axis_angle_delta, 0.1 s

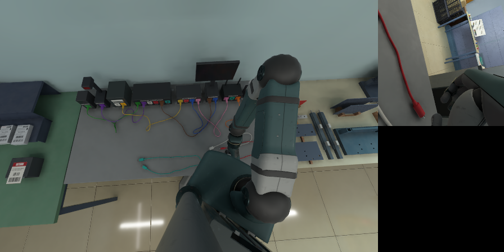R 193 75 45, -37 24 -90, -56 -83 0, 13, tips 17 27 106, 17 67 108, 6 43 74. Base. Head 31 69. Camera -12 202 903, 31 19 -93, 52 -85 0

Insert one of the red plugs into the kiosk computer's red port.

position: 0.0 0.0 -0.8; rotation: 0.37 -0.92 0.10 0.1; gripper: 1.4; thumb: 0.0 -0.1 0.0; index: 0.0 0.0 0.0; middle: 0.0 0.0 0.0
base: 0.0 0.0 0.0
